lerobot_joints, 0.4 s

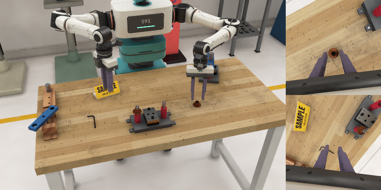R joints 120 43 -111 84 -69 92 105, 510 -271 188, 0 0 -100, 92 39 0, 31. L joints 87 41 -88 99 -99 82 -139, 523 176 53, 19 -6 -98, -29 -96 0, 42. Torso joints 371. Base. Camera 1651 -368 976, -78 18 -59, 23 97 -1
{"right_j1.pos": 119.6, "right_j2.pos": 43.0, "right_j3.pos": -110.9, "right_j4.pos": 84.3, "right_j5.pos": -69.1, "right_j6.pos": 92.3, "right_j7.pos": 104.5, "right_grip.pos": 24, "left_j1.pos": 87.4, "left_j2.pos": 41.5, "left_j3.pos": -88.1, "left_j4.pos": 98.7, "left_j5.pos": -99.3, "left_j6.pos": 82.0, "left_j7.pos": -139.0, "left_grip.pos": 33, "t1.pos": 371.1, "forward.pos": 0.0, "left.pos": 0.0, "turn_left.pos": 0.0}

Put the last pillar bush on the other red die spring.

{"right_j1.pos": 119.5, "right_j2.pos": 42.9, "right_j3.pos": -110.9, "right_j4.pos": 84.2, "right_j5.pos": -69.0, "right_j6.pos": 92.3, "right_j7.pos": 104.5, "right_grip.pos": 24, "left_j1.pos": 86.0, "left_j2.pos": 41.8, "left_j3.pos": -88.6, "left_j4.pos": 98.9, "left_j5.pos": -100.7, "left_j6.pos": 80.3, "left_j7.pos": -138.4, "left_grip.pos": 33, "t1.pos": 371.0, "forward.pos": 0.1, "left.pos": 0.0, "turn_left.pos": 0.0}
